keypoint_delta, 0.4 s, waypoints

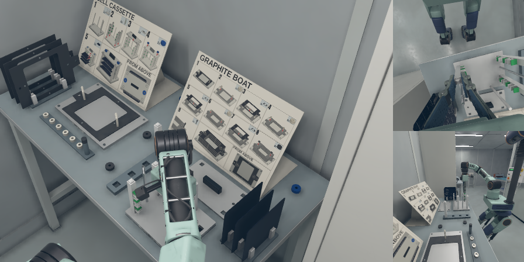R -44 988 667, 1 100 -1, -71 1 70, 17. Base. Camera 1135, 1 70 71, 100 -1 0

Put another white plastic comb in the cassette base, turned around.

R501501500516500482480500518
